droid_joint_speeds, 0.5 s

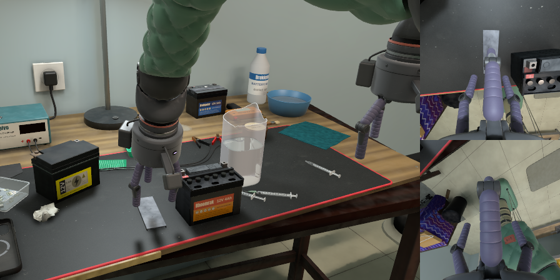R joints -12 15 34 93 -28 46 32, 483 -106 206, 0 0 -100, 0 -100 0, 102. L joints 3 60 9 61 -29 36 37, 733 181 68, 26 -3 -97, 35 -93 12, 62. Torso joints 233. Camera 99 431 468, 80 -46 -40, -48 -88 6

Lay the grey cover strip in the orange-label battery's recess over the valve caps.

[0.00, 0.00, 0.00, 0.00, 0.00, 0.00, 0.00, 0.00, 0.00, 0.00, 0.01, 0.00, -0.01, -0.01, 0.02, 0.39, 0.000]
